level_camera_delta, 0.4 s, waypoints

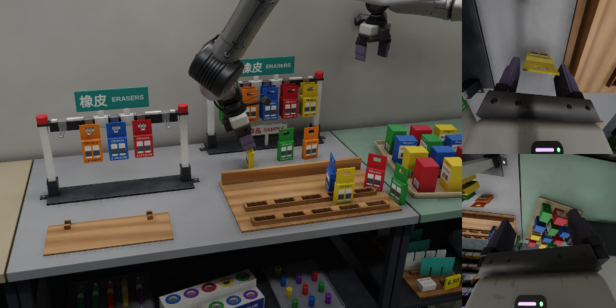R 474 428 1676, -1 100 0, 85 1 53, 94. L 51 636 1430, 34 94 4, 14 0 -99, 62. Base. Camera 1583, 0 43 90, 100 0 0

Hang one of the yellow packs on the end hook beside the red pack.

R500500500500500500500 L500495500500500500486 B500500500
